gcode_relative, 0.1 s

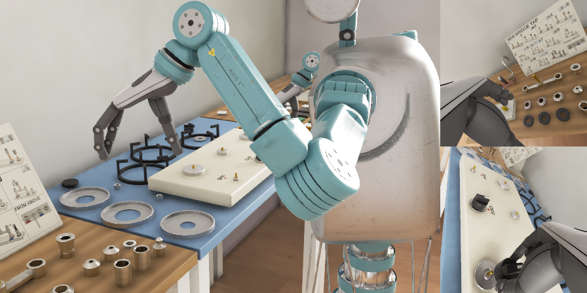R 286 -445 113, 0 0 -100, 86 51 0, 19, tips 15 23 124, 15 69 125, 7 45 63. L 389 489 341, 0 0 -100, -97 -25 0, 96, tips 15 12 123, 21 -106 124, 4 -106 125. Base. Camera 51 1255 628, 24 -91 -33, -97 -25 -2

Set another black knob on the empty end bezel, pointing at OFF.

T1 G91 G1 X0.0 Y0.0 Z0.0 A0.0 B0.0 C0.0 S3.3
M100 (base) 0.6 2.3 -0.1
